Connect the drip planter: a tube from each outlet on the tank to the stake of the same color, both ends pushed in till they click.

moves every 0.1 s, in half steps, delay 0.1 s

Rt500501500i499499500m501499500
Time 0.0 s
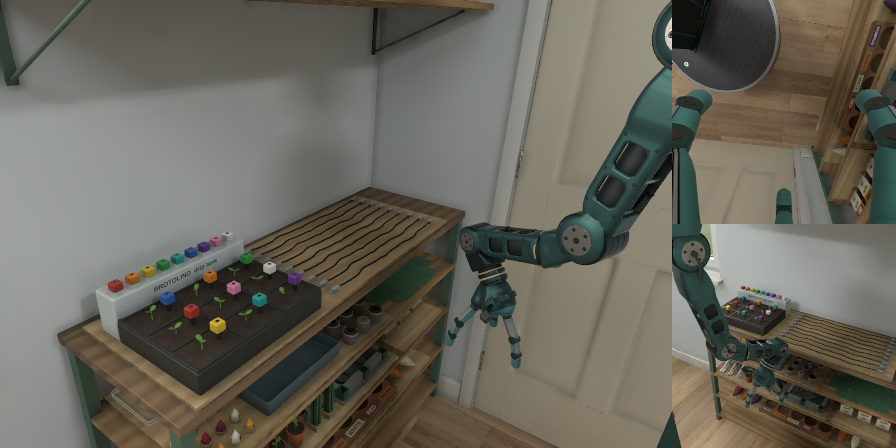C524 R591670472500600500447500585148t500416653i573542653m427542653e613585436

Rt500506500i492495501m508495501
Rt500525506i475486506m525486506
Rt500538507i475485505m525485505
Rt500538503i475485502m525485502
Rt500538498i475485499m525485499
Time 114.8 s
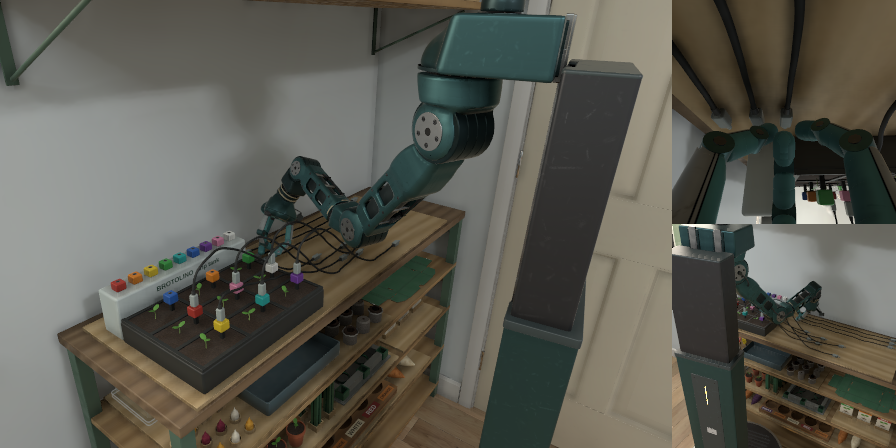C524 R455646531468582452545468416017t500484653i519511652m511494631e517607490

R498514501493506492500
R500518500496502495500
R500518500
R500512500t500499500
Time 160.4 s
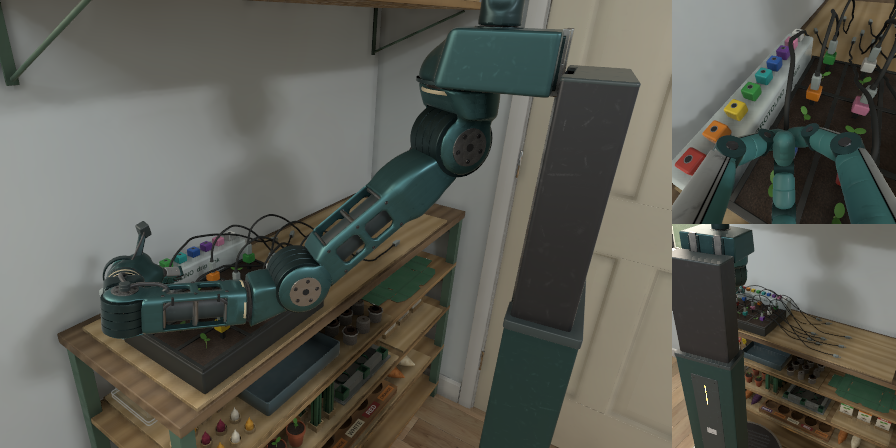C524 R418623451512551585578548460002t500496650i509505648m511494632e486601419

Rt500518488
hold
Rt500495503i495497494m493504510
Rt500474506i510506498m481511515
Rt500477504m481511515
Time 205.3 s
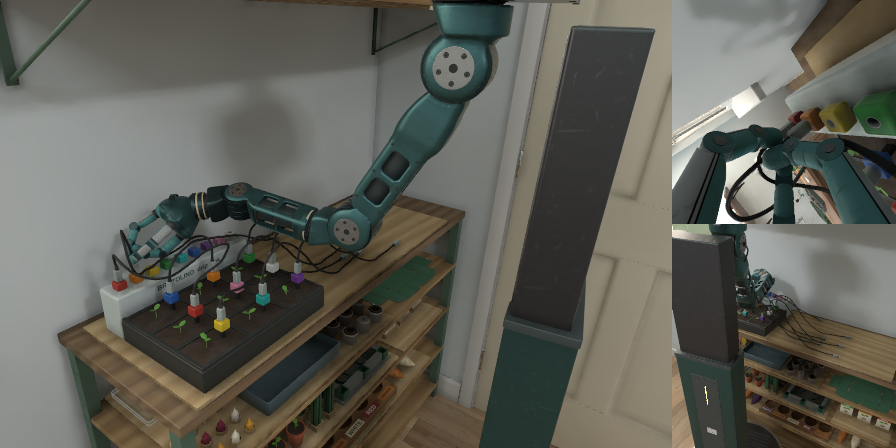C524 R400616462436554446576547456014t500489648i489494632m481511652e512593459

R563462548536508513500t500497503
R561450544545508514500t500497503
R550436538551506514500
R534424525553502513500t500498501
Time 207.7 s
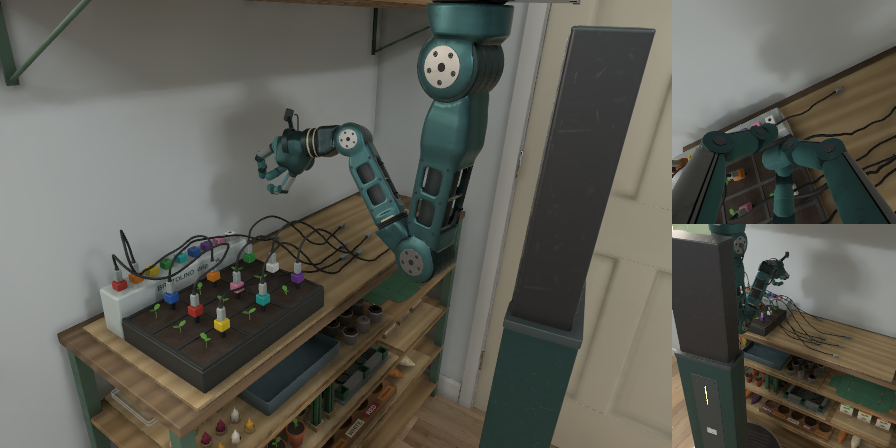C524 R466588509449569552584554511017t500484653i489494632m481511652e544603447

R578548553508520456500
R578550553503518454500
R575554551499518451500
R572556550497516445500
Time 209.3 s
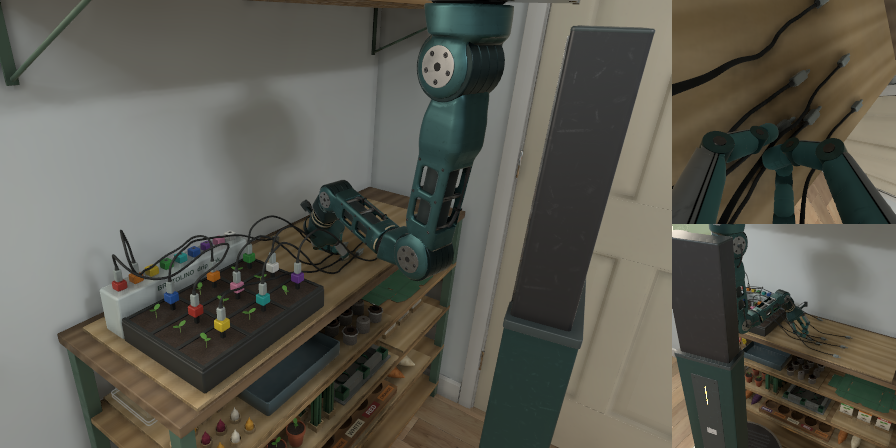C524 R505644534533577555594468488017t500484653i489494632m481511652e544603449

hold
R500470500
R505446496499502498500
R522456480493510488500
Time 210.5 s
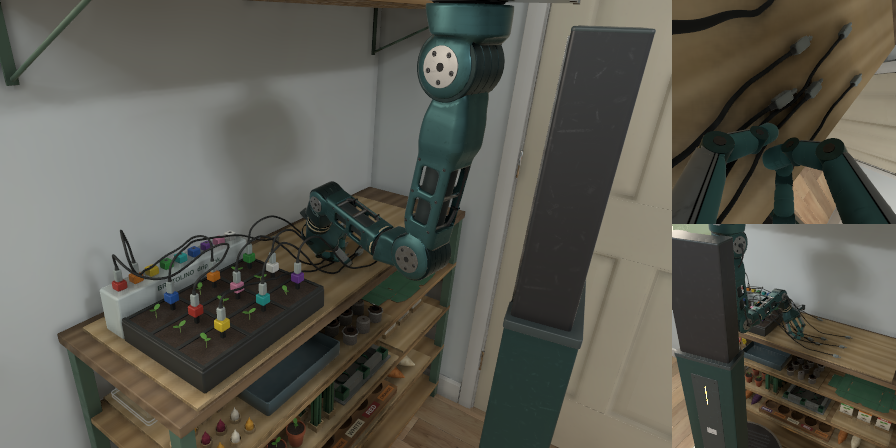C524 R506646527545576547589458483017t500484653i489494632m481511652e542603450

R489500526
R504502524
R515502520
R513502512
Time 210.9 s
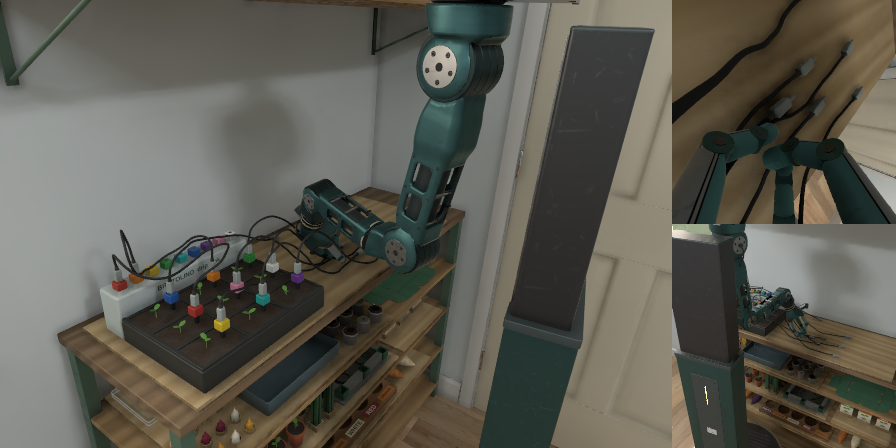C524 R503646532545576547589458483017t500484653i489494632m481511652e538602454

hold
hold
hold
hold
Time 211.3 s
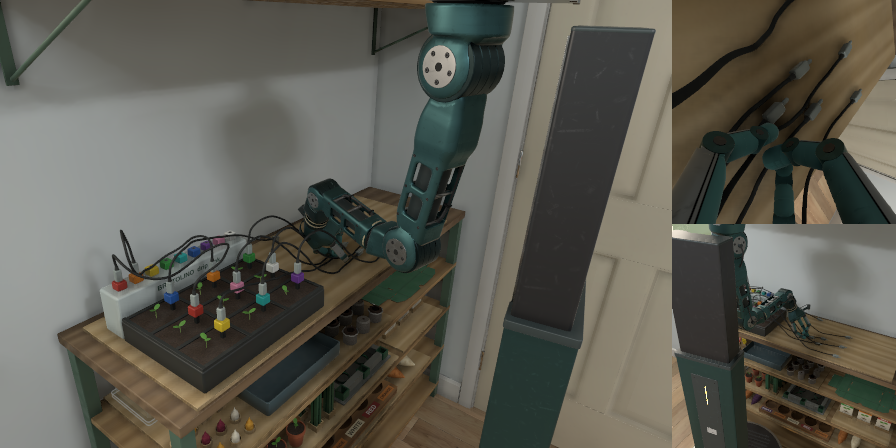C524 R505647534545576547589458483017t500484653i489494632m481511652e538602455

hold
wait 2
R500472500
R501442502
R505420511501498502500
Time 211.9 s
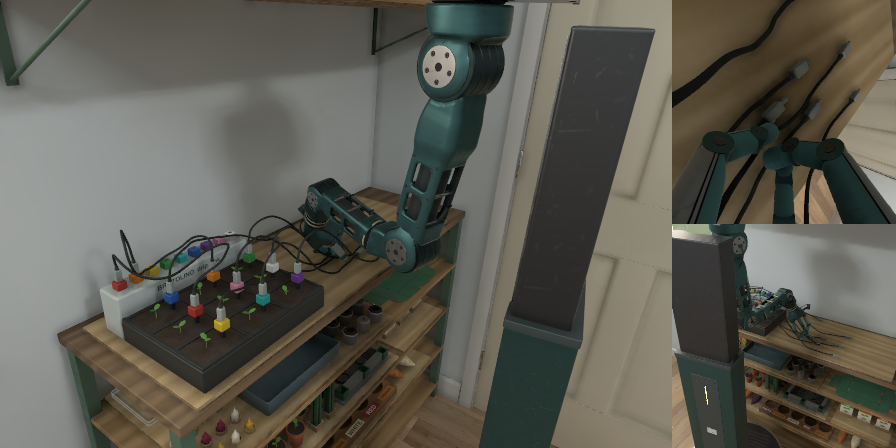C524 R505645534545576547589458483017t500484653i489494632m481511652e538602455

R515416526501496502500
R532442552502492504500
R548476575504488505500
R555498588505486507500
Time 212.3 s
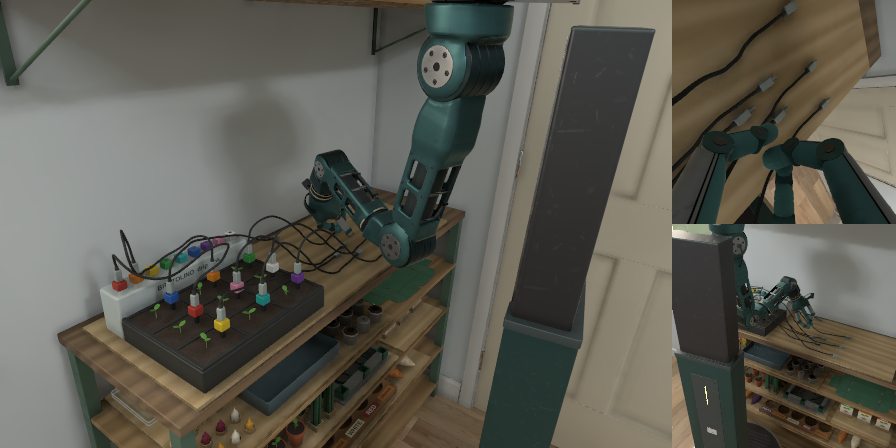C524 R507630538542577548590459485017t500484653i489494632m481511652e537601459

R556504589505484507500
R555506588505484507500
R554512584505484507500
R547534572504486505500
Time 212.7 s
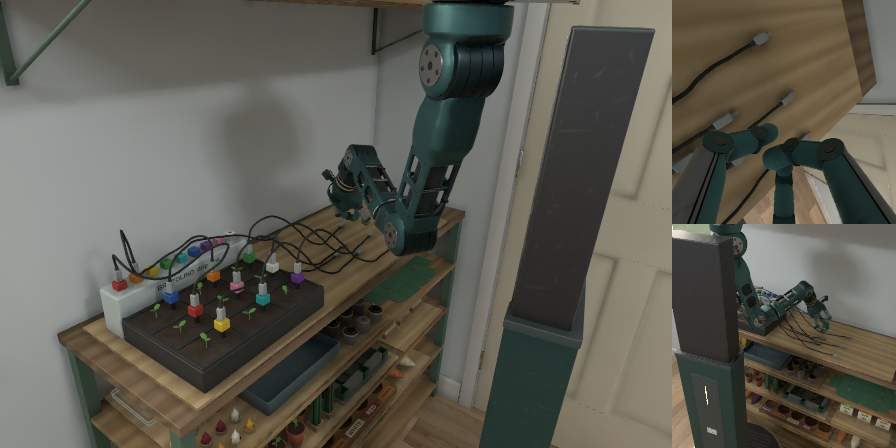C524 R520630559532577555593465495017t500484653i489494632m481511652e540599467

R535556555504490505500
R518564529
R504556509
R499532498
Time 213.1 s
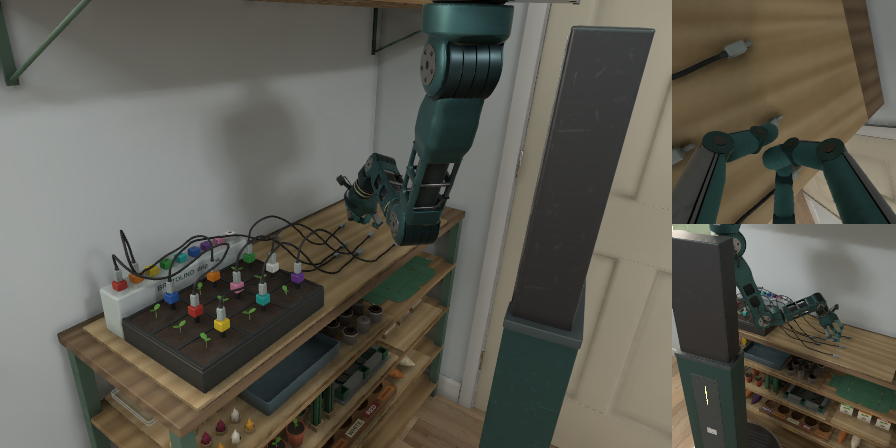C524 R527640571525577559595468501017t500484653i489494632m481511652e542598473

R498510496
hold
hold
R503504514494506491500
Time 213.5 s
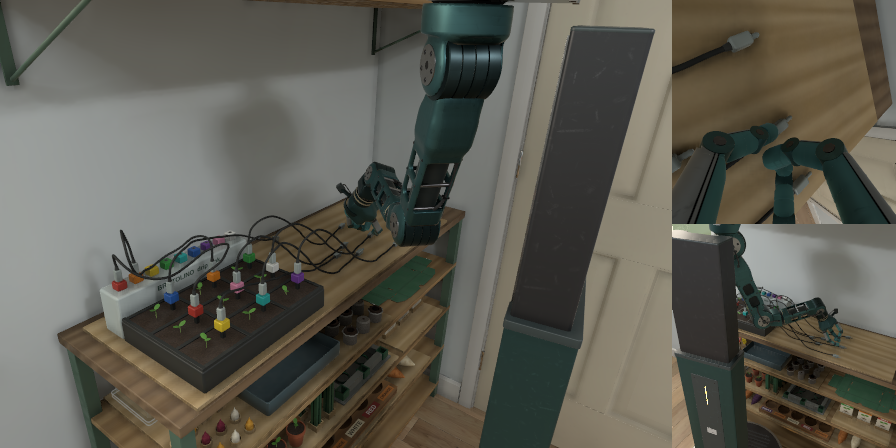C524 R527644571525576559595468501017t500484653i489494632m481511652e542598472

R505510524491512484500
R502514521494510485500
R500522511496506491500
R502524504
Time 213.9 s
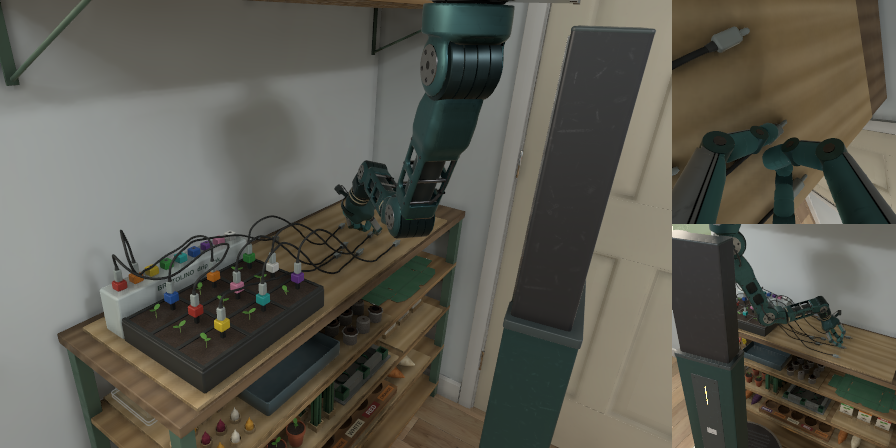C524 R528646574535576555592460497017t500484653i489494632m481511652e540595478

R502522499
R501514497
Rt500499500
hold
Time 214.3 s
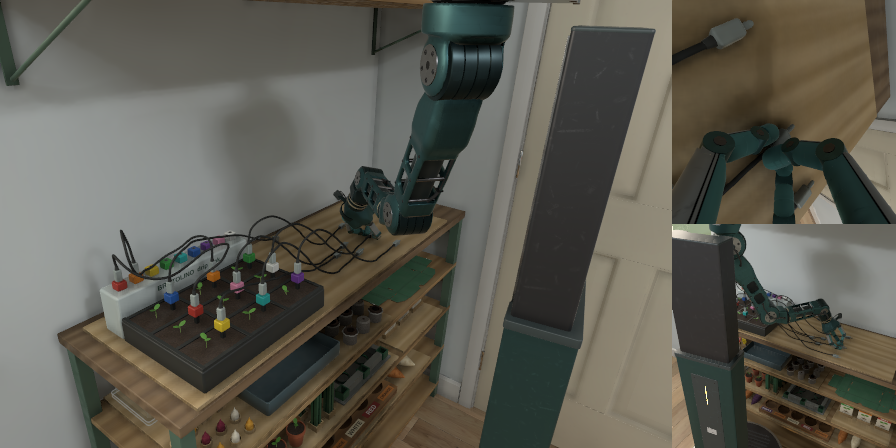C524 R528649575537576554591459496017t500485652i489494632m481511652e539595479

Rt500498500
Ri495497489m509495500
Rt500498501i491495485m521488488
R501504497t500512498i492496485m521488487
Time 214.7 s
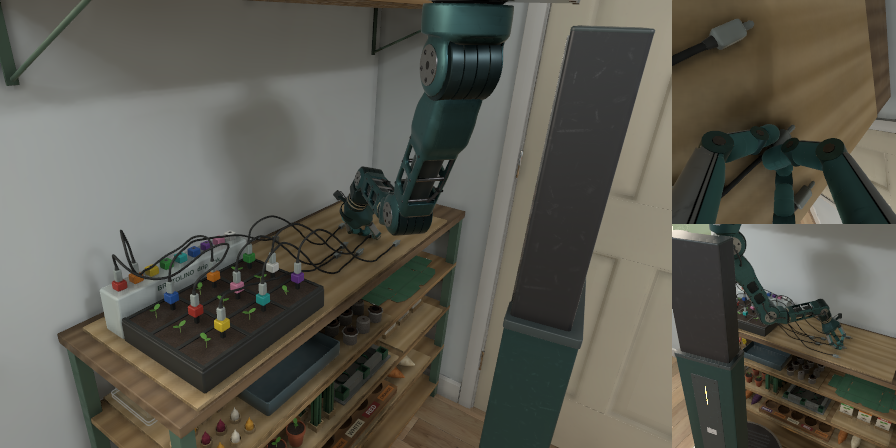C524 R528650575536576554591459496016t500486651i489494631m481511653e539595479

Rt500522492i496497487m521488486
Ri498499489m520488485
Ri500500491
Rt500518491i500500491
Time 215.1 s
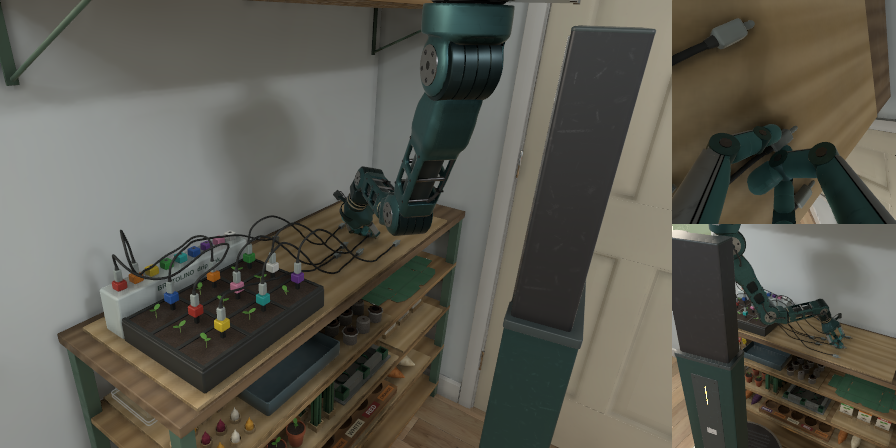C524 R528650575536576554591459496016t500488654i480489611m487507651e539595479

Rt500517491i501501491m523487483
hold
Rm523487483
hold
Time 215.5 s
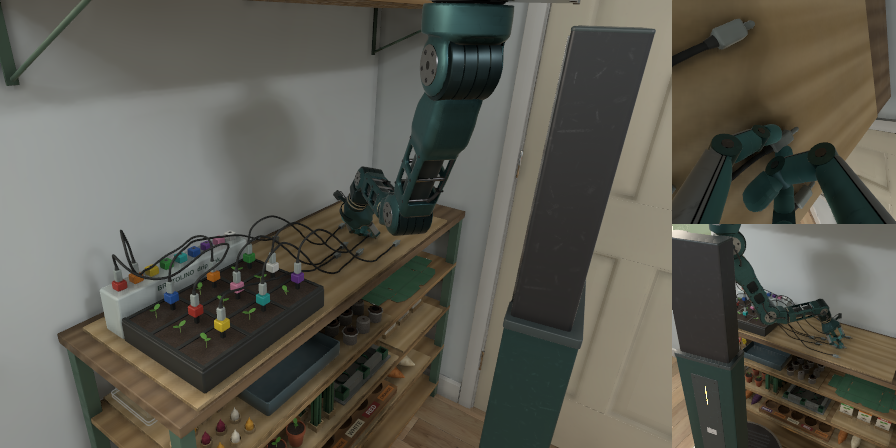C524 R528650575536576554591459496016t500488654i481489600m487507651e539595479

hold
R502476499
R502444499
R501414502
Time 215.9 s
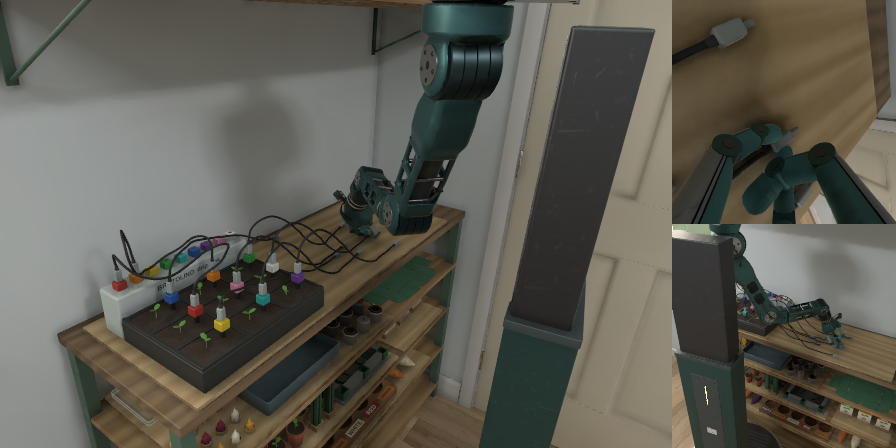C524 R528648575536576554591459496016t500488654i481489599m487507651e539595479

R495402504500504500500
R474410521500514500500
R451436539500526500500
R438484549499532503500
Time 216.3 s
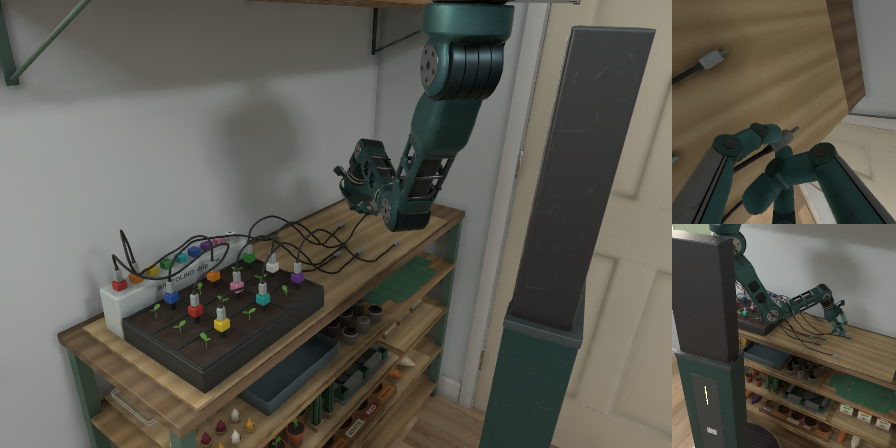C524 R528631576537576553591459494016t500488654i482489599m487507651e537593483

R437532547501532502500
R460570529500520500500
R484586509
R499578498501500502500
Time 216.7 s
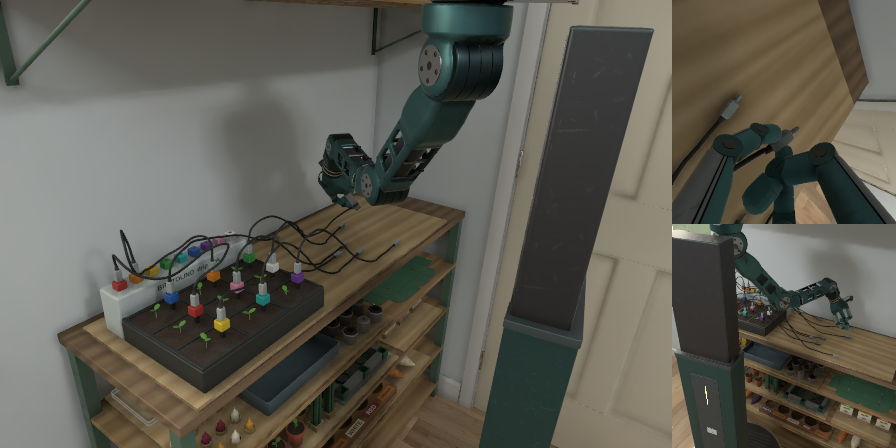C524 R515633585548577543588460474016t500488654i482489599m487507651e528583494

R503560497
R502544499
R500534500
R500518500
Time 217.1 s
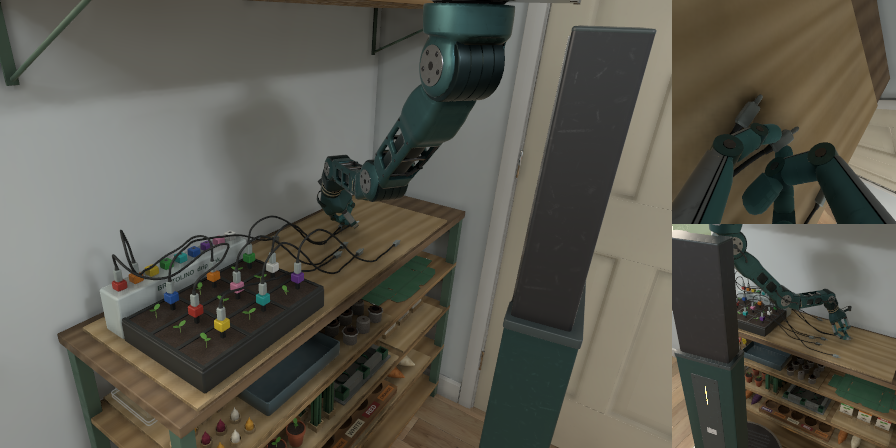C524 R515647585548577543588460474016t500488654i482489599m487507651e527582496

hold
hold
hold
Rt500513493i500500504m519489487
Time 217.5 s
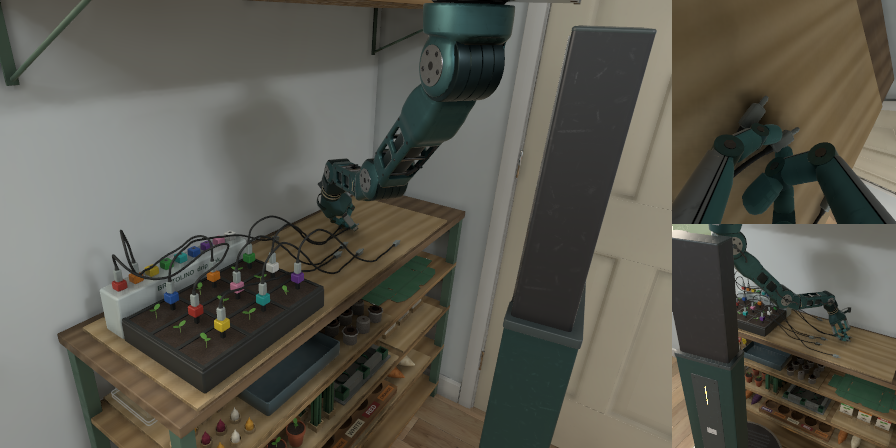C524 R515648585547577544588461473016t500489654i482489599m487508651e527582496

Rt500484501i503502514m489507499
Rt500482501i504503515
Rt500483501i504503514m488507500
Rt500483500i503502512m494503502
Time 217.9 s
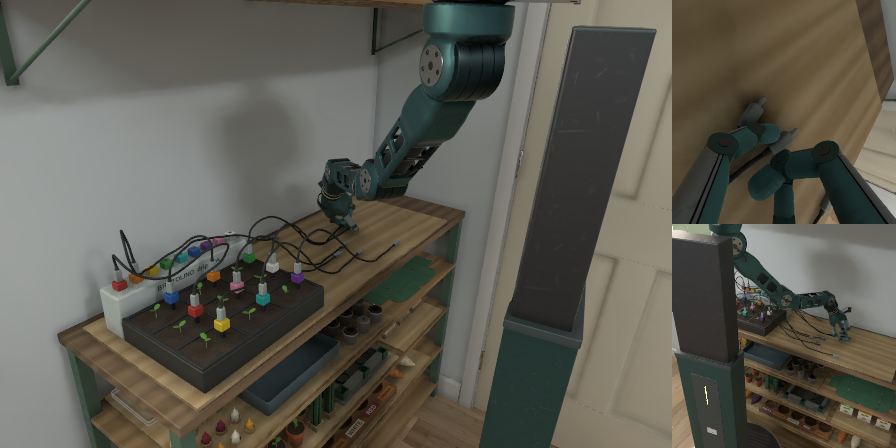C524 R515648585547577544588461473022t500484652i483490610m481511649e527582496

Rt500487499i502501510m502499502
Ri502501509m505497501
R498514496i503501509
Ri503502508m503498500
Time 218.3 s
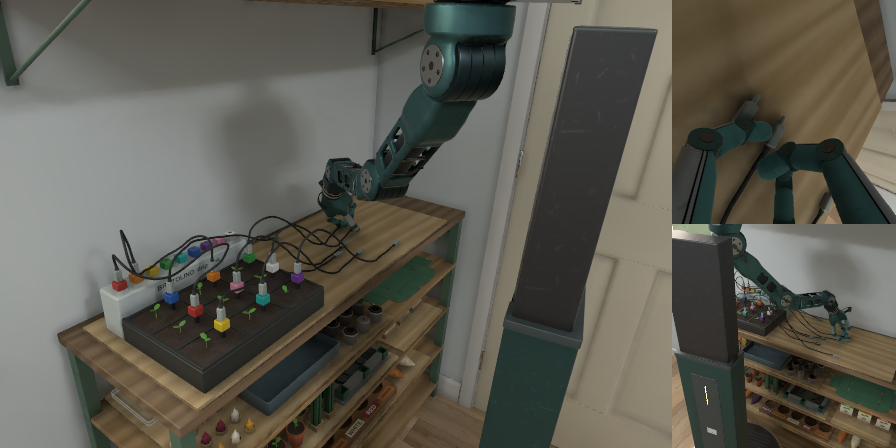C524 R515647586547577544588462473027t500477649i486492623m477514651e527582496

Ri502501505
hold
hold
R497484497
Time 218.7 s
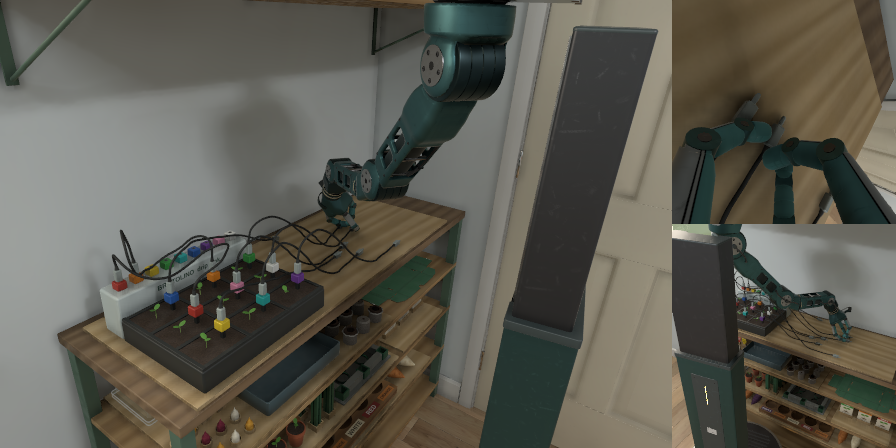C524 R515647586547577544588462473022t500477648i489494632m481511651e527582496

R497454493
R501432476502494499500t500495500
R508436445503490501500
R515462414503484503500m501500501
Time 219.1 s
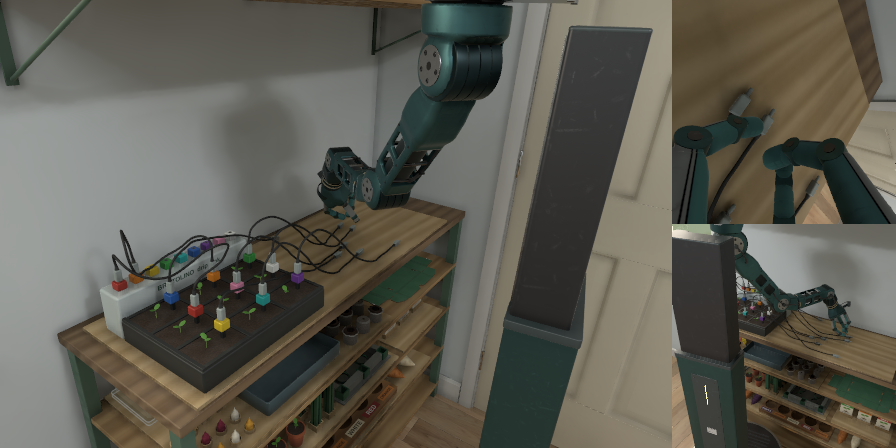C524 R515639584546577544589461475028t500468651i489494632m481511651e529586492

R514490397504482505500
R507508389504482505500
R493514393503486503500
R475518396501492502500
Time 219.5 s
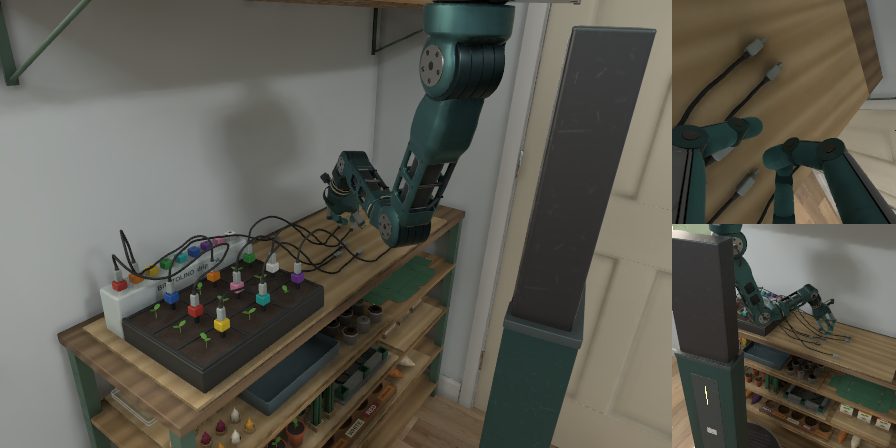C524 R517635561536577553593466486028t500467650i489494632m481511652e537598471

R459518400501496502500
R451520406500498500500
R450524415498500496500
R454530439496500495500
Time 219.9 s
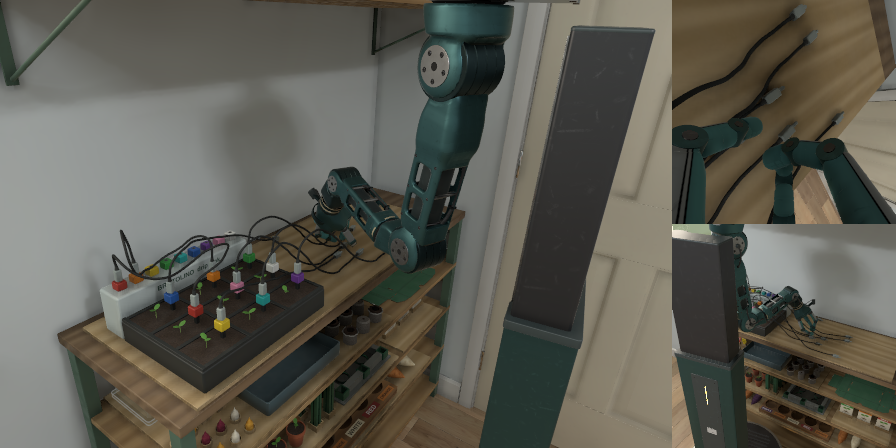C524 R508639540534577554594466489028t500467650i489494632m481511652e541602454

R462534466495500493500
R478522488496500495500
R492508497
hold
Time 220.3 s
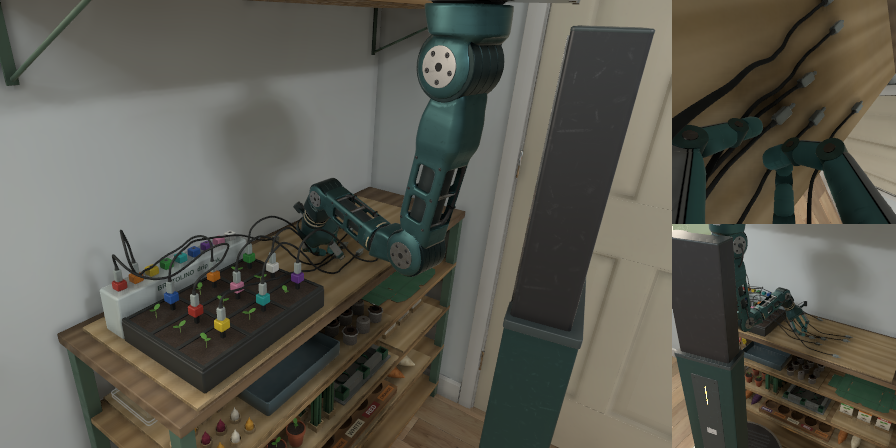C524 R501645533537577553592462490028t500467650i489494632m481511652e540602452

R502500499500500500500
hold
Rt500497499
Rt500514502
